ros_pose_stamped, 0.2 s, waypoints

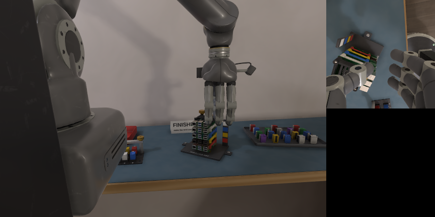R 364 -337 152, -1 0 -100, -99 15 1, 29, tips 0 -26 175, 30 26 178, 0 27 179, -30 26 178. Base. Camera -194 -197 310, 97 5 -23, 5 -100 -4
pose: {position: {x: 0.3637, y: -0.3369, z: 0.1521}, orientation: {x: 0.654, y: -0.757, z: -0.002, w: 0.003}}
gripper: {position: 0.0290}
thumb: {thumb_x: 0.0000, thumb_y: -0.0255, thumb_z: 0.1752}
index: {index_x: 0.0303, index_y: 0.0264, index_z: 0.1781}
middle: {middle_x: 0.0000, middle_y: 0.0268, middle_z: 0.1785}
ring: {ring_x: -0.0303, ring_y: 0.0263, ring_z: 0.1781}
base: {forward: 0.0000, left: 0.0000, turn_left: 0.000}

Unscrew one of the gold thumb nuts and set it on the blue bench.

pose: {position: {x: 0.3876, y: -0.3294, z: 0.1520}, orientation: {x: 0.654, y: -0.757, z: 0.000, w: 0.003}}
gripper: {position: 0.0325}
thumb: {thumb_x: 0.0000, thumb_y: -0.0295, thumb_z: 0.1762}
index: {index_x: 0.0303, index_y: 0.0267, index_z: 0.1782}
middle: {middle_x: 0.0000, middle_y: 0.0267, middle_z: 0.1786}
ring: {ring_x: -0.0303, ring_y: 0.0266, ring_z: 0.1782}
base: {forward: -0.0001, left: 0.0000, turn_left: -0.001}
